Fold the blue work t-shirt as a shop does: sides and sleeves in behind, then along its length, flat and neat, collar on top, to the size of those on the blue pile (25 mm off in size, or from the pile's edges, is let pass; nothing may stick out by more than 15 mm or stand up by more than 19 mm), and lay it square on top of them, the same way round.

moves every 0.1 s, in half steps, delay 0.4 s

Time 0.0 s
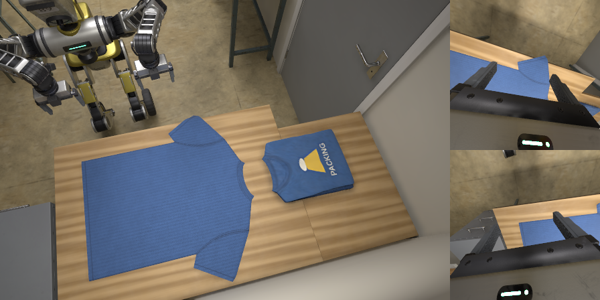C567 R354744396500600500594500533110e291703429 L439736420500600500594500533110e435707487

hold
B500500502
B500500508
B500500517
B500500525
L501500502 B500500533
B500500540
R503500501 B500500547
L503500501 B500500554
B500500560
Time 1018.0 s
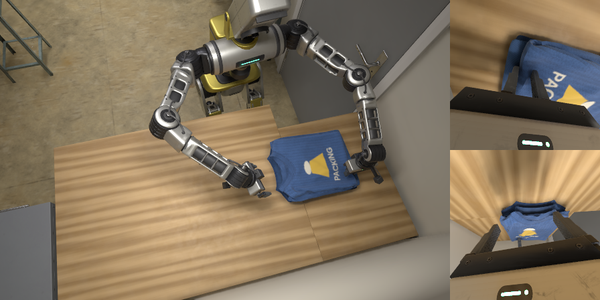C567 R542769333550584519458505591110e456703360 L640791347501600497403500477026e628721419

L491506500500500500495
L491506500
L493508499501500502496
L493506499
L493506499
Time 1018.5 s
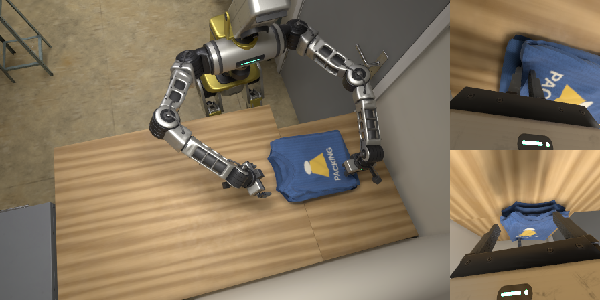C567 R542769333550584519458505591110e456703360 L639791347502600496403501477015e628721419

L495508498
hold
hold
L497502499500500500497
L495502498
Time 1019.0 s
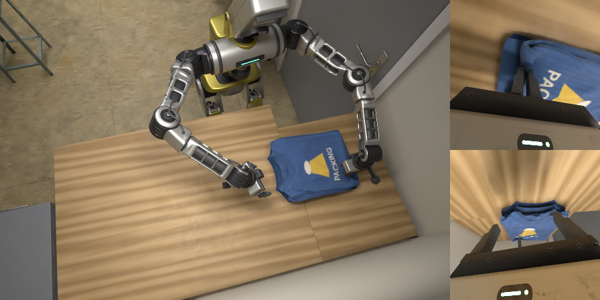C567 R542769333550584519458505591110e456703360 L637791347501600497403500476008e628721419

hold
L497500499
L497498499501500502500
L497498499
L500498500
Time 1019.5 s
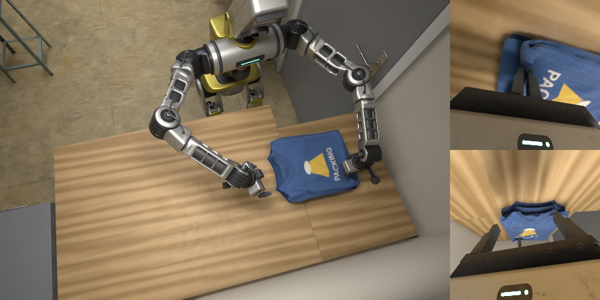C567 R542769333550584519458505591110e456703360 L637791347502600497403501476007e628721419

L500496500
L500496500
L502498499
L504498500
L507500501
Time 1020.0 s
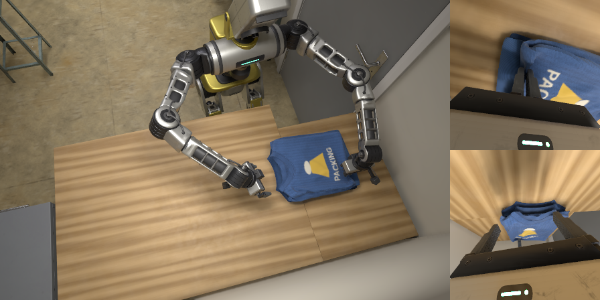C567 R542769332550584519458505591110e456703360 L637790347501600497403500476006e628721419

L511500504
L515502504
L518500505
L519500505
L519500505
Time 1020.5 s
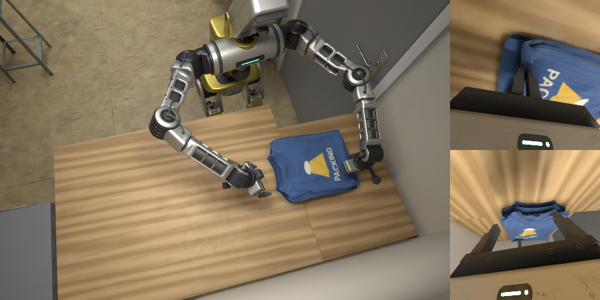C567 R542769332550584519458505591110e456703360 L638789347501600497403500476006e628720419

L518502505
L517500504
L514500503
L509500500
hold
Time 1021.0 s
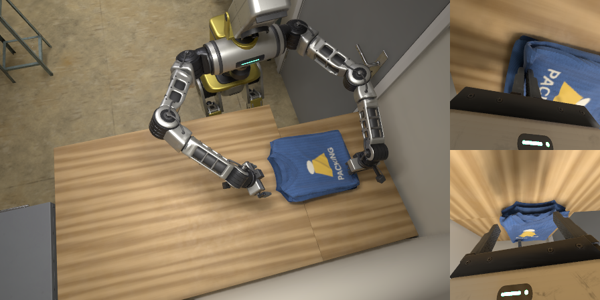C567 R542769332550584519458505591110e456703360 L642790348501600497403500476006e629721420

hold
L500502500
hold
hold
hold
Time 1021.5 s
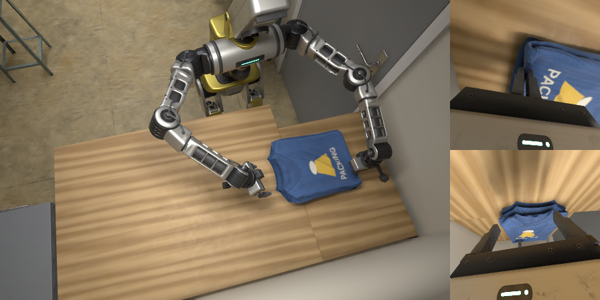C567 R542769332550584519458505591110e456703360 L645790349501600497403500476006e629721420

hold
L500502500
hold
L500504500
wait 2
L503502501498500501506
L505502502
L508502503500500500514
L512502503
L517500504500500500513
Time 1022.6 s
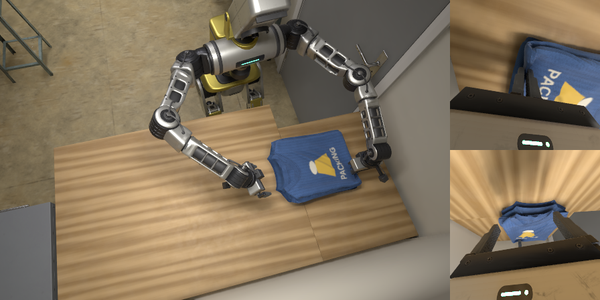C567 R542769332550584519458505591110e456703360 L645790349501600497403500476006e629722420

L517500504
L512498501500500500503
L505486502
L500474500
L497462499
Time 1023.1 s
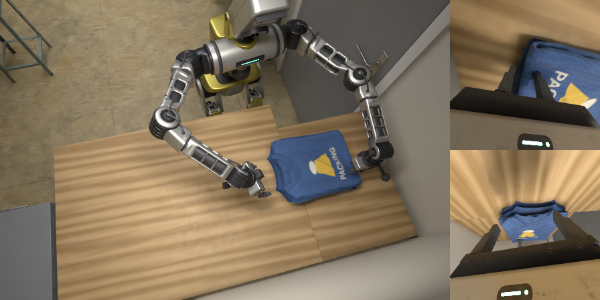C567 R542769332550584519458505591110e456703360 L648790350501600496403500476040e630722420

L496458500
L496466500
L492478497500500500497
L482490495500504500500
L472496490500510500492
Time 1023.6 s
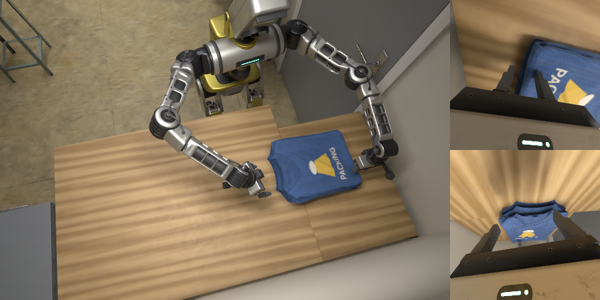C567 R542769332550584519458505591110e456703360 L649785350501600496403500476043e630720421

L464498487500514500500
L457498486500516500490
L454498485500516500500
L454500485500516500492
L459500485500514500500
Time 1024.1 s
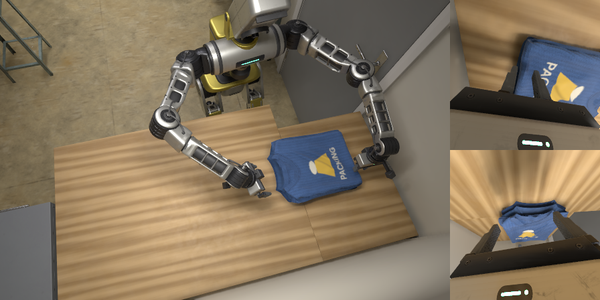C567 R542769332550584519458505591110e456703360 L645780349501600496402500480032e630717421

L467500488500512500500
L481500495
hold
hold
hold
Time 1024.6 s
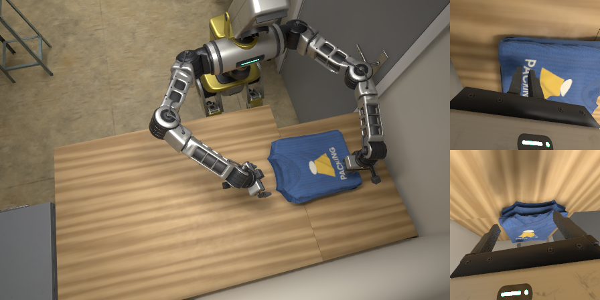C567 R542769332550584519458505591110e456703360 L632779345500600496400500495014e627716418

L500506500
L500514500
L500520500
L500522500
L500522500
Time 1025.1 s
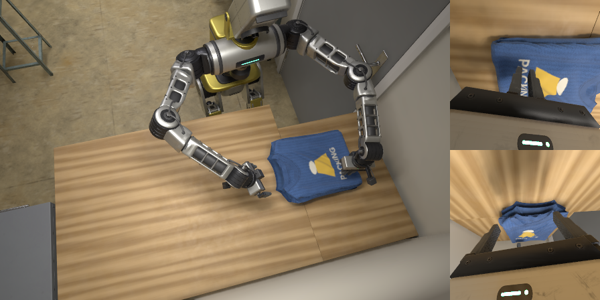C567 R542769332550584519458505591110e456703360 L631779344500600496400500497014e627716418

L500524500
L501524497501500502500
L502522499
L500520500
L500516500
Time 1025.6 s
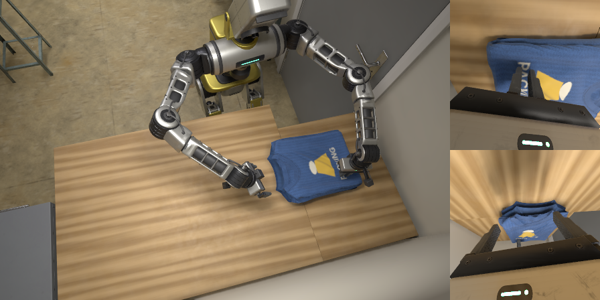C567 R542769332550584519458505591110e456703360 L631786344500600496400500497014e627719417

hold
hold
hold
L500502500
L500506500
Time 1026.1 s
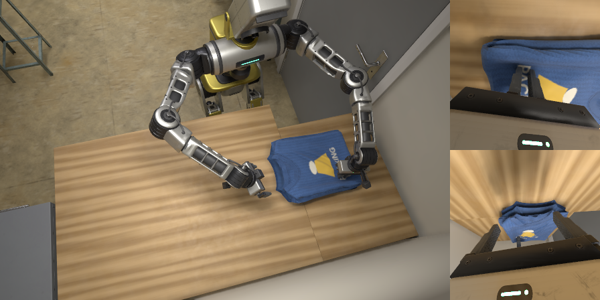C567 R542769333550584519458505591110e456703360 L631790344499600497400499497014e626722417

L500508500
hold
L501506502500500500510
L504508500
L511510500502500499510
L513510501
L514510503500500500510
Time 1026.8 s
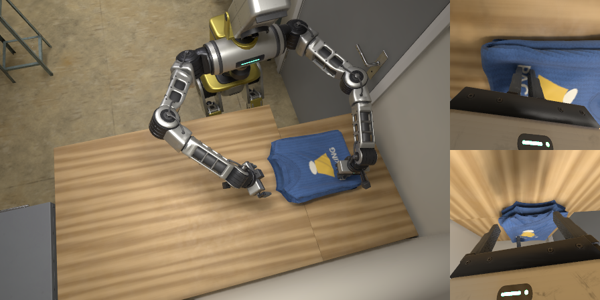C567 R542769333550584519458505591110e456703360 L631791344499600496400499497016e626722417

L516510502
L514512503502500499509
L517512504
L516510502502500499511
L519512503
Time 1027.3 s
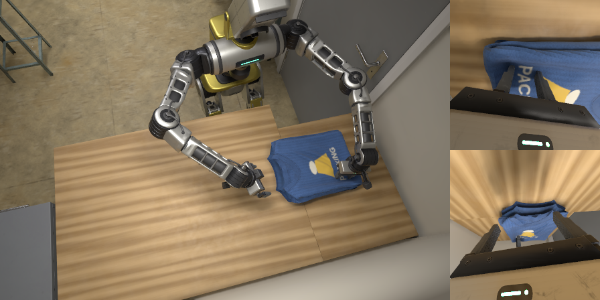C567 R542769333550584519458505591110e456703360 L632791344499600496400499497043e625723416

L516512502499500498509
L519512503
L517512504502500499510
L519512505
L514512503
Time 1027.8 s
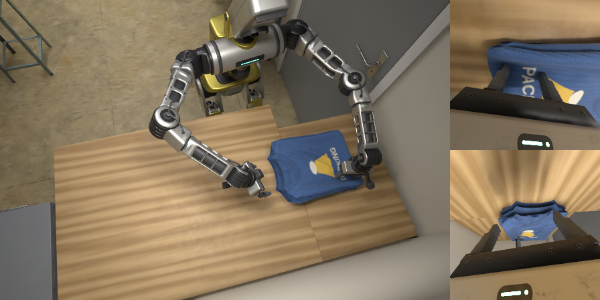C567 R542769333550584519458505591110e456703360 L635791344499600496400499497070e625723416

L512512503
hold
hold
L504498500500500500500
L508492503
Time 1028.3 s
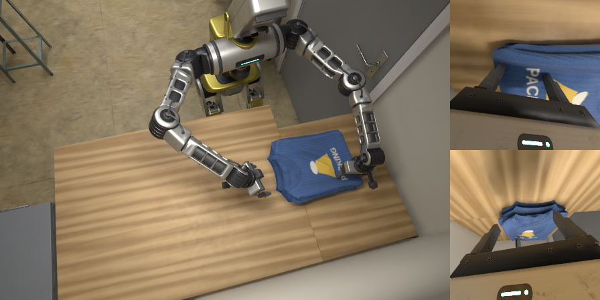C567 R542769333550584519458505591110e456703360 L638791344499600496400499497080e624724415

L508482503501500497500
L503468503
L500458500
L498456501500498500507
L490452511498494501500
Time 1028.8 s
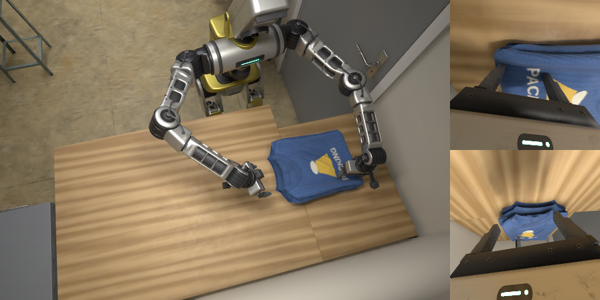C567 R542769332550584519458505591110e456703360 L639790344499600496400498497080e625723416

L482450523498490501513
L476450539497482499500
L467454549497478499510
L467460549497478499500
L471466543497480499500
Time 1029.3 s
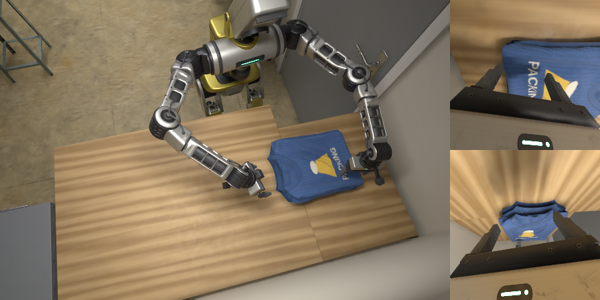C567 R542769332550584519458505591110e456703360 L638778346500600496400500494099e630715421

L483482525
L495494509
L500500500
hold
L498500495500500500500
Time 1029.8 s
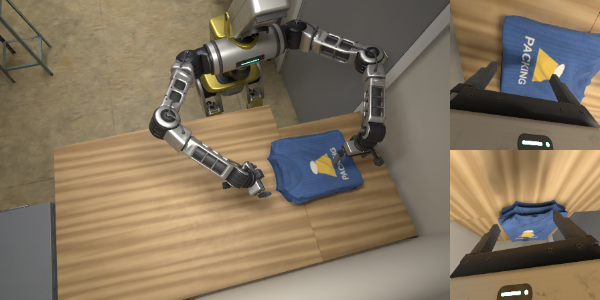C567 R542769333550584519458505591110e456703360 L630767357503600493403501477110e637708432

L492494462497500499500
L486486428493500499500
L482484414491500500500
L482484418491500500500
L489490450
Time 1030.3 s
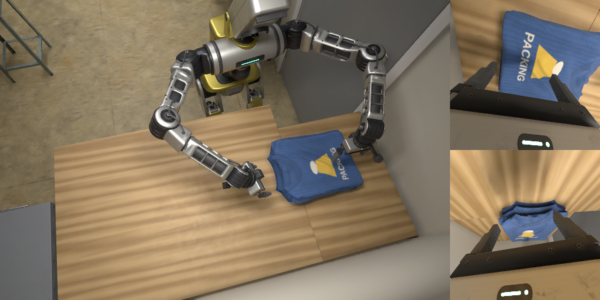C567 R542769333550584519458505591110e456703360 L629766358502600493403501476110e638708433

L495496483
hold
hold
R517500499493496499492 L508504499500500500492
R537500499488490497481 L513510501500500500482
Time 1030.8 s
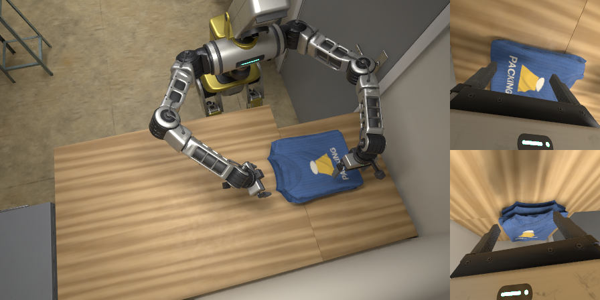C567 R542769332550584519458505591110e456703360 L626763339503599487403500476110e626709418

R549500498484488498500 L518514501
R553502496481486497487 L520514500500500500487
R560500498479484496500 L520514500
R564500496477482497486 L520516502502500499486
R568498496475480498500 L522518501
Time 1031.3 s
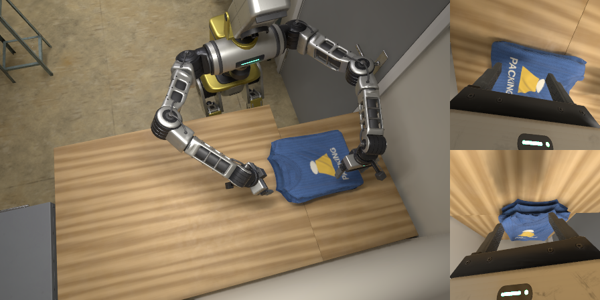C567 R546769332551585517455509589091e459703359 L627764339503599487403500476092e626709418

R572500495475480498486 L520520500503500501485
R572500495475478498500 L520518500
R575500496473478499486 L520518500502500499487
R572502495473478499500 L517518499
R571506493475476498488 L516518497500500500487
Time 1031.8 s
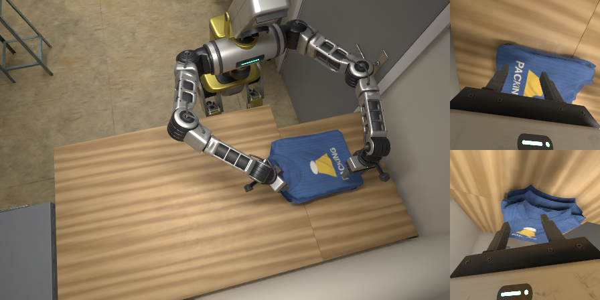C567 R563769331551586508442528577064e473703358 L632768339503599488403500476065e626712418

R567512493476476500500 L514518498501500502500
R566516495476478500490 L514518498503500501490
R561520495478478501500 L513516499
R554522494480480500494 L511514500500500500494
R548522494483482501500 L511512500
